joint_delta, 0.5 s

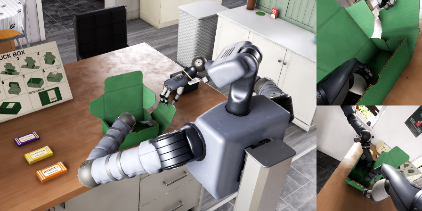R joints 63 42 -62 84 109 -64 -54, 564 -120 1080, 3 23 -97, 12 97 23, 23, tips 15 28 125, 23 65 126, 6 66 125, -10 40 66, -21 39 60. L joints 45 36 -63 100 31 -55 36, 577 91 960, 13 -6 -99, -89 43 -14, 16, tips 15 -31 124, 24 -62 125, 6 -62 125, -10 -40 66, -21 -39 59. Torso joints 820. Base. Camera -671 803 2129, 67 -47 -57, -54 -84 6

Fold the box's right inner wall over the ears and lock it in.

R490481491480489498486491t500499500i500487500m500490500r500500501l500500500 L491494496487490512503503t504503501i500500500m500500500r500499499l500500500
